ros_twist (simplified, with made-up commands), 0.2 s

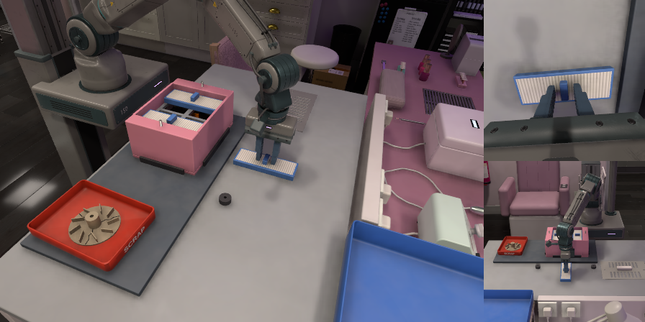R 671 -161 890, 0 0 -100, -100 0 0, 29. Base. Camera 803 -760 1399, -24 72 -65, 94 35 5

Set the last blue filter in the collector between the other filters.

twist: {linear: {x: 0.000, y: 0.000, z: -0.003}, angular: {x: 0.00, y: 0.00, z: 0.00}}
gripper: {position: 0.000}
cmd_vel: {linear: {x: 0.000, y: 0.000}, angular: {z: 0.00}}
